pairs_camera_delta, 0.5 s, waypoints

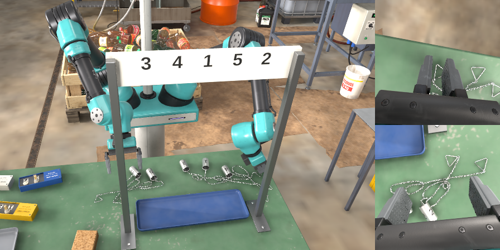R -217 147 1163, 11 99 5, -97 12 -22, 94. L 282 159 1282, 45 66 60, 20 59 -79, 19. Camera 910, 4 -80 -60

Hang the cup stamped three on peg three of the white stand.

R: position x=+0 y=+0 z=+0 | L: position x=-8 y=-6 z=-14 rotation rx=-11.1 ry=-12.7 rz=+19.4 grip=+42
